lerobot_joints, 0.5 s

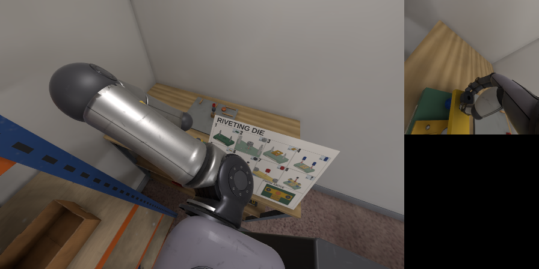R joints 126 -4 -44 135 -35 48 52, 357 -377 101, 2 -3 -100, 86 -52 3, 22, tips 12 21 104, 20 55 105, 5 56 106, -8 36 47. Torso joints 837. Base. Head -67 55. Camera 79 -68 649, 22 -52 -82, -92 -39 0
{"j1.pos": 126.0, "j2.pos": -3.9, "j3.pos": -44.5, "j4.pos": 134.9, "j5.pos": -34.9, "j6.pos": 47.6, "j7.pos": 51.8, "grip.pos": 27, "thumb_x.pos": 12.1, "thumb_y.pos": 21.1, "thumb_z.pos": 103.8, "index_x.pos": 20.1, "index_y.pos": 54.9, "index_z.pos": 105.0, "middle_x.pos": 4.9, "middle_y.pos": 55.7, "middle_z.pos": 105.7, "ring_x.pos": -8.1, "ring_y.pos": 35.7, "ring_z.pos": 47.3, "t1.pos": 837.2, "forward.pos": 0.0, "left.pos": 0.0, "turn_left.pos": 0.0, "pan.pos": -67.2, "tilt.pos": 55.3}

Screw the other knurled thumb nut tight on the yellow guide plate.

{"j1.pos": 126.5, "j2.pos": 1.3, "j3.pos": -46.9, "j4.pos": 129.5, "j5.pos": -48.9, "j6.pos": 50.3, "j7.pos": 49.7, "grip.pos": 46, "thumb_x.pos": 12.1, "thumb_y.pos": 11.8, "thumb_z.pos": 104.1, "index_x.pos": 20.2, "index_y.pos": 65.0, "index_z.pos": 105.1, "middle_x.pos": 4.9, "middle_y.pos": 66.8, "middle_z.pos": 105.8, "ring_x.pos": -8.1, "ring_y.pos": 34.7, "ring_z.pos": 49.3, "t1.pos": 837.1, "forward.pos": 0.0, "left.pos": -0.1, "turn_left.pos": 0.0, "pan.pos": -67.2, "tilt.pos": 55.3}
